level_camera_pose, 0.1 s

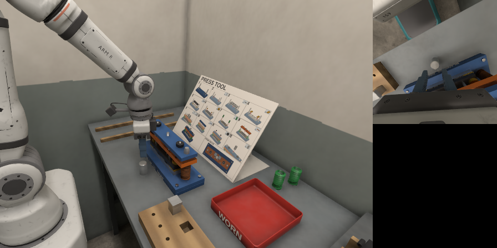R -127 393 592, 0 100 0, -20 0 98, 33. Base. Camera 490, 2 44 90, 100 -4 0
R468598398500600500480500598033 B500500500

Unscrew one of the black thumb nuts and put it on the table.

R471588398500600500496500600033
